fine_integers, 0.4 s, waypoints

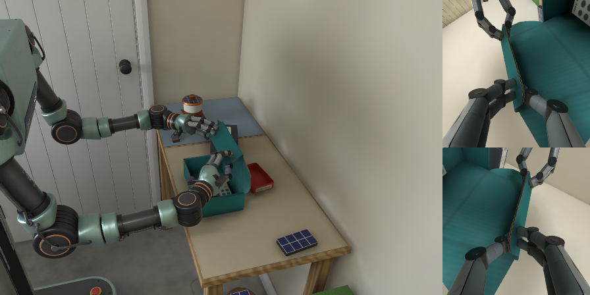R 642 -84 194, 69 72 6, -35 26 90, 0, tips 0 -9 146, 12 7 146, -12 7 146. L 642 77 195, 69 -72 7, 37 26 -89, 0, tips 0 10 145, 12 -7 146, -12 -6 146. Base. Camera 335 -926 836, 26 79 -56, 96 -29 4
64196,-8389,19445,2749,16946,15047,0,0,-950,14550,1152,699,14596,-1151,682,14570,64220,7676,19510,-2470,16887,-14984,0,0,989,14543,1151,-678,14632,-1151,-624,14641,0,0,0

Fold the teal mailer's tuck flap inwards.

63966,-8476,21481,6614,19365,16773,793,0,-1413,14518,1152,1218,14608,-1151,1134,14558,64005,7905,20966,-6062,19238,-16548,757,0,1496,14543,1151,-1146,14596,-1151,-1021,14606,1,-2,0
